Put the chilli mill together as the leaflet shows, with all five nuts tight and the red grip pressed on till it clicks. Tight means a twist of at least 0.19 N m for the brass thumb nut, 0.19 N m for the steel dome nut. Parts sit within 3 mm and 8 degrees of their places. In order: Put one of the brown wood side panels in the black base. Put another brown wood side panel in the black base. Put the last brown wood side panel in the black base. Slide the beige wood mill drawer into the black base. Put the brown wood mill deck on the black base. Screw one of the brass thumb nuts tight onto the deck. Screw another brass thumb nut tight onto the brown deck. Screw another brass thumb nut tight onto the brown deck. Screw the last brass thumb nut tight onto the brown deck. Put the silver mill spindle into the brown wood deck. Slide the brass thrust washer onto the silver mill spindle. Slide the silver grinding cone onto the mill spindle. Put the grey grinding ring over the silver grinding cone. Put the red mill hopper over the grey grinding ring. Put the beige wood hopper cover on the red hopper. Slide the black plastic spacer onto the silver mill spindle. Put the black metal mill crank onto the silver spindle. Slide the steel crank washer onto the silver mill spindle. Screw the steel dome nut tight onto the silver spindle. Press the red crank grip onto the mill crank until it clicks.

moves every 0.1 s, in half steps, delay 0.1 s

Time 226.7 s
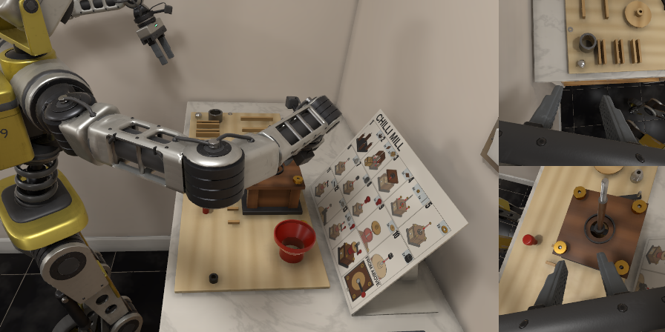C536 R527635438471586542582500557042e493584362 L438623570546588491482500402052e343586559

R577566475
R558576482
R536578488e518520534
R517572494e513518527
R506554499
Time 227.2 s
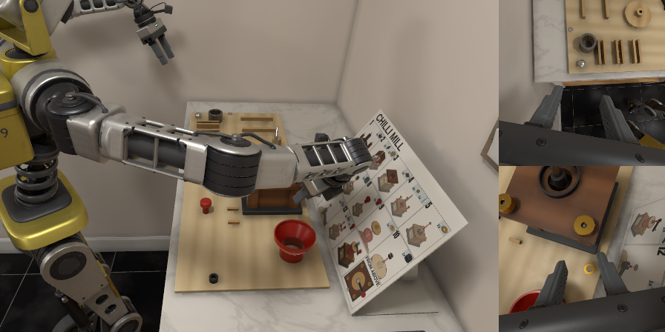C536 R543652433471586542582500557042e499588373 L438622570546588491482500402052e343586559

R502534499
R500514500
hold
hold
hold
R500500500500500500491
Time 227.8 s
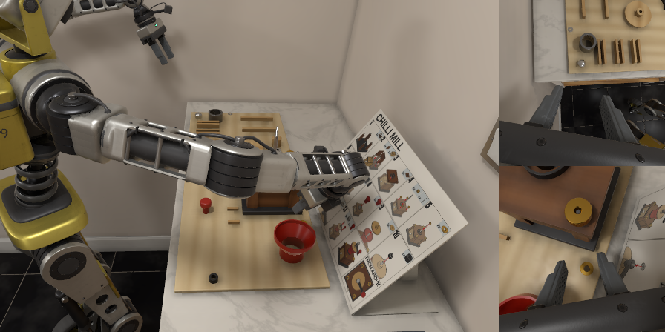C536 R544660432472586542582500557042e499591375 L438623570546588491482500402052e343586559

hold
hold
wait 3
R501506502
R503516501499500498500
R502530499
